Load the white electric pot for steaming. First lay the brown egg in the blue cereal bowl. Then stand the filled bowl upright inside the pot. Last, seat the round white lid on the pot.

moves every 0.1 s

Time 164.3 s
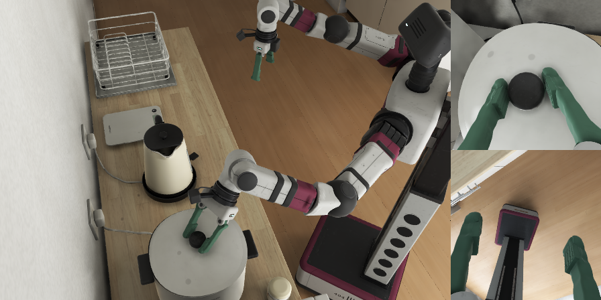C548 R533719543500600500548500587100e590683552 L484722379452574453431501572040e567697395

hold
hold
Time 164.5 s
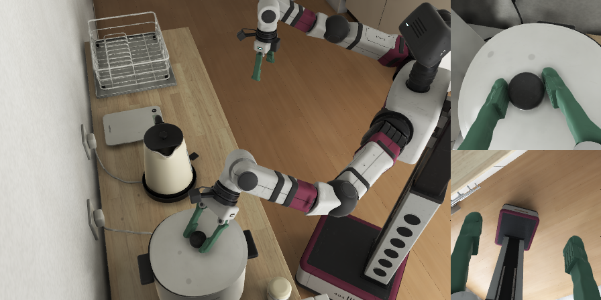C548 R534719543500600500548500587100e590683552 L484722379452574453431501572041e567697395

hold
hold
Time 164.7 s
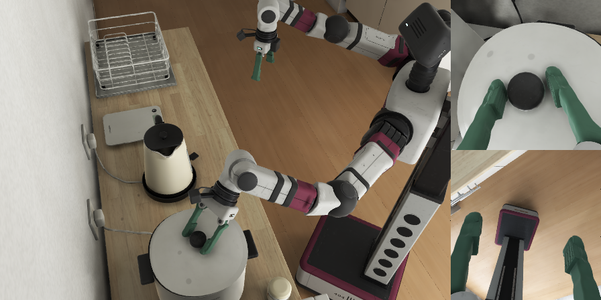C548 R533719543500600500548500587100e590683552 L484722379452575454431501572053e567697395

hold
hold
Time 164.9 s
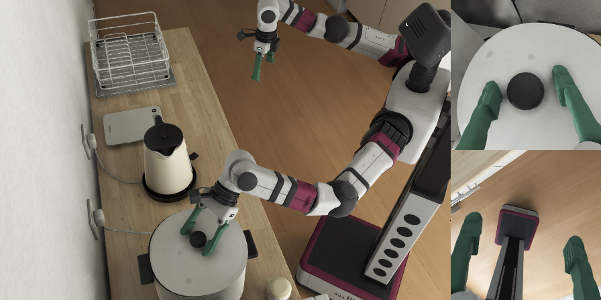C548 R533719543500600500548500587100e590683552 L484722379452575454431501572064e567697395

L501498500
L504491503
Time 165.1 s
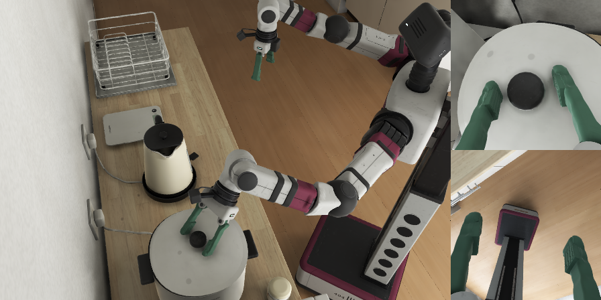C548 R533719543500600500548500587100e590683552 L484722379452575454431501572064e567697395

L507483507500500500504
L512472512
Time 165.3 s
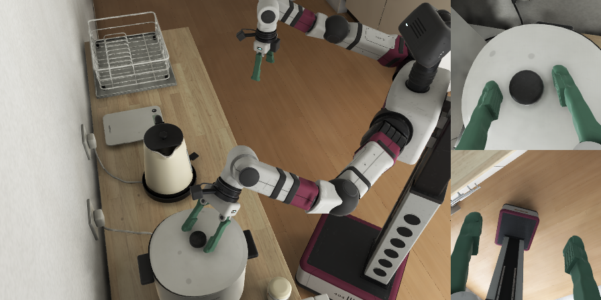C548 R533719543500600500548500587100e590683552 L485719381452575454431501572064e568695395

L515463515500500500505
L516461515
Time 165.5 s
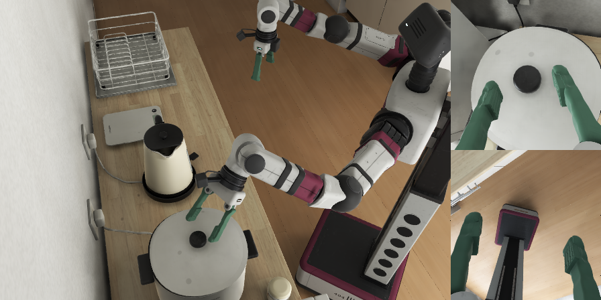C548 R533719543500600500548500587100e590683552 L488711384452574453431501572064e568691395

L515465514500500500505
L512473510
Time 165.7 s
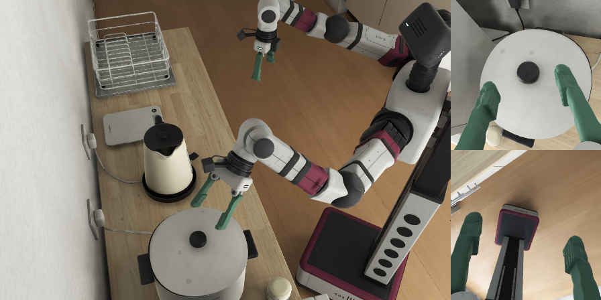C548 R534719543500600500548500587100e590683552 L492703387452574454431500572069e568689396

L508482507
L504492504
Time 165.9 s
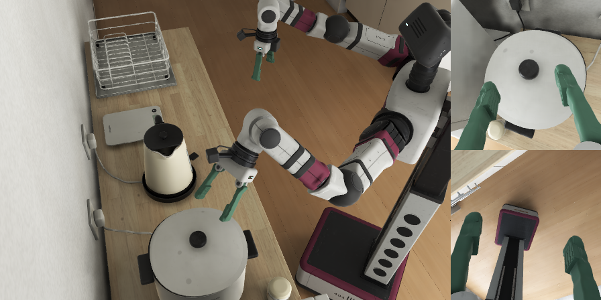C548 R534719543500600500548500587100e590683552 L494698389452574454431500572069e568689396

L501498501
hold
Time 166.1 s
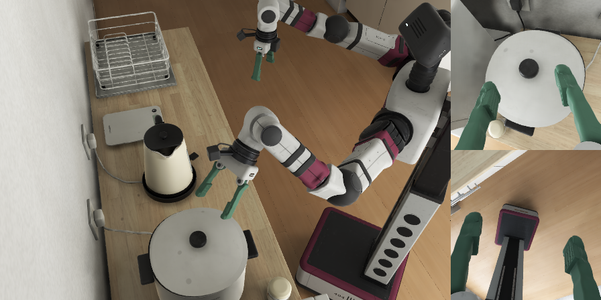C548 R533719543500600500548500587100e590683552 L494698389452574454431500572069e567689396

hold
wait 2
L499500500
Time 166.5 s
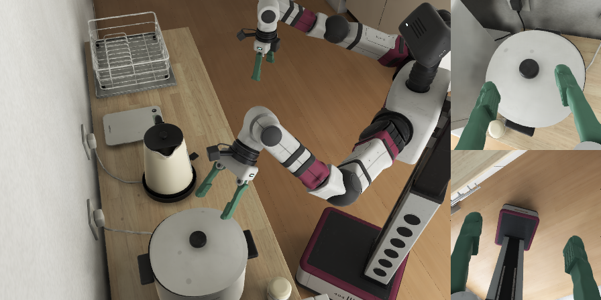C548 R533719543500600500548500587100e590683552 L494698389452574453431501572069e567689397

hold
hold
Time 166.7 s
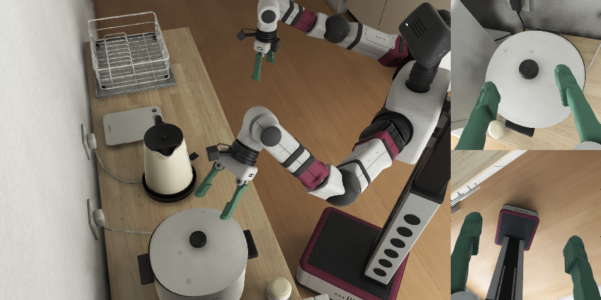C548 R533719543500600500548500587100e590683552 L494698389452574454431501572069e567689397

hold
hold
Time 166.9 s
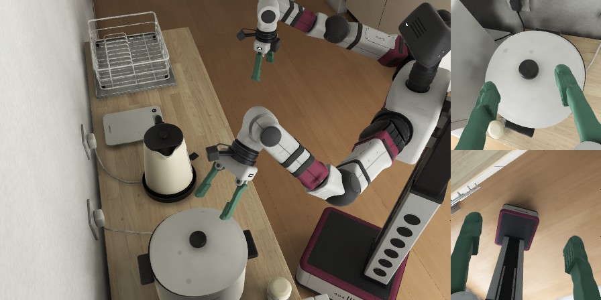C548 R533719543500600500548500587100e590683552 L493698389452574454431501572069e567689397

hold
L500500500
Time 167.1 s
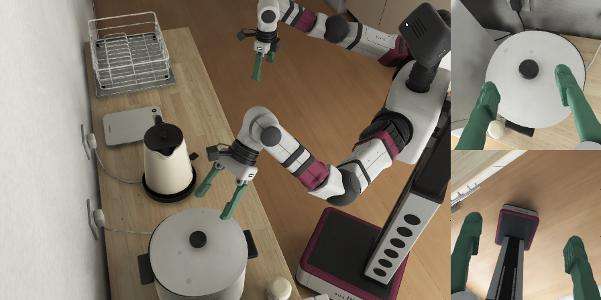C548 R533719543500600500548500587100e590683552 L494698389452574454431501572069e567689397

hold
hold
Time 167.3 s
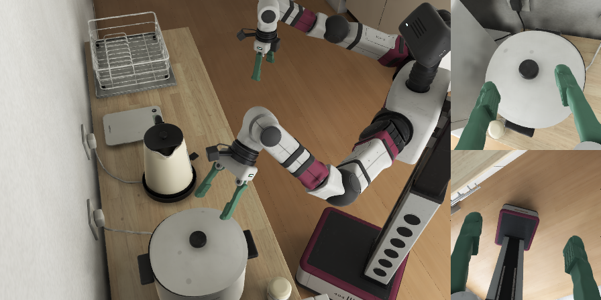C548 R533719543500600500548500587100e590683552 L493698389452574453431501572069e567689397

hold
hold
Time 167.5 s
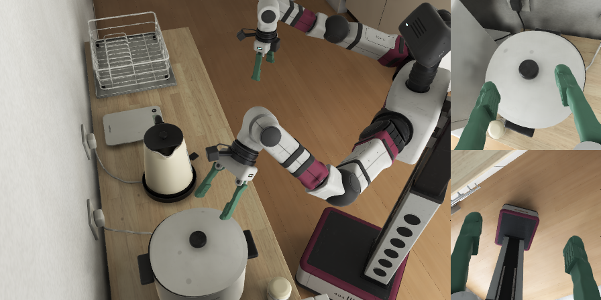C548 R533719543500600500548500587100e590683552 L493698389452574453431501572069e567689397

done
